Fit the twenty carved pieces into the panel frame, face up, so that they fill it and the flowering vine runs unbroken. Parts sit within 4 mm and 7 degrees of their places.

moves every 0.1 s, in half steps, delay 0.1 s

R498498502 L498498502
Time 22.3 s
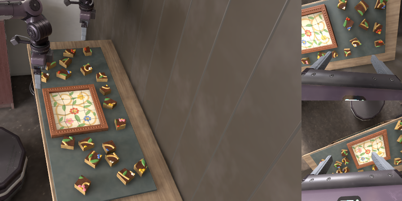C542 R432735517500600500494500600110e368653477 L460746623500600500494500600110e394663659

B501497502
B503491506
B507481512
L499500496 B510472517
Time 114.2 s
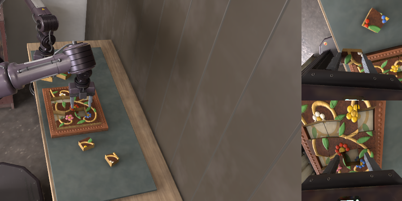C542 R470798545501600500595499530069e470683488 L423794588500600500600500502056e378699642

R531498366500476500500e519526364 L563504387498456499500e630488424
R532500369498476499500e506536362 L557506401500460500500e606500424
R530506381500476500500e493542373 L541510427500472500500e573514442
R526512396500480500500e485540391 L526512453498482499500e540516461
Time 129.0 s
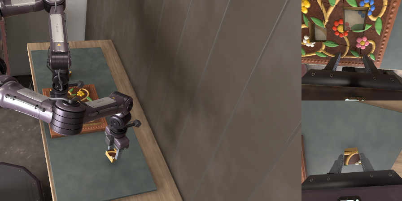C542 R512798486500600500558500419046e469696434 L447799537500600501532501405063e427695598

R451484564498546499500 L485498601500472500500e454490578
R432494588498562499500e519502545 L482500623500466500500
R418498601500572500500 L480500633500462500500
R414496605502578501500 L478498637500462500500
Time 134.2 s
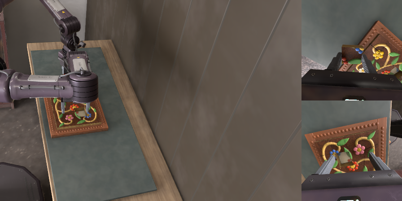C542 R465795533500600500403500477096e476697469 L449793589500600500574500433055e395695635

R551484375e478486375 L554498374498538499500
R553486376e467490379 L553498376498538499500
R553486376e458496387 L551500380499538497500
R551486375e450502397 L547506391499534497500
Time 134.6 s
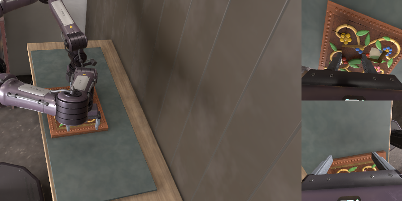C542 R477792506500600501403501477110e471693441 L461793562499600500551500414055e416695617

R549486379 L537512409500528500500
R544486396 L523512442500518500500
R536488415 L511510472498510499500
R523490446 L501506494498504499500
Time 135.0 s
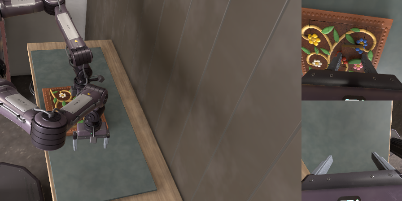C542 R488790480500600501403500477110e459695419 L469796544500600500535500406055e427697599

R509494475
R502498492 L498498503
R499498497
hold
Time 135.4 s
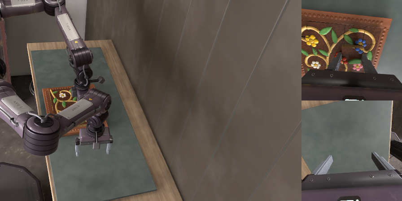C542 R490789475500600500403500477110e455696415 L469796544500600500534500406055e427697598

hold
hold
hold
R496498503 L496498503
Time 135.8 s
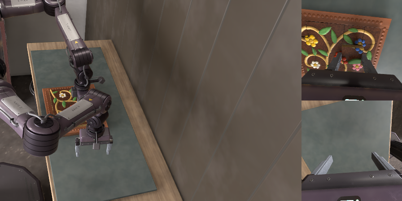C542 R491789475500600500403500477110e455697414 L469796544500600500534500406055e427697598

R497498505 L495500504
R497498505 L495500504
R496498503
hold
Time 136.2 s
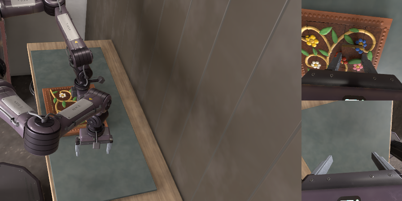C542 R490789475500600500403500477110e455696415 L469797544500600500534500406055e427697598

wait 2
L497502501
L497506501
L497512501
L497516501
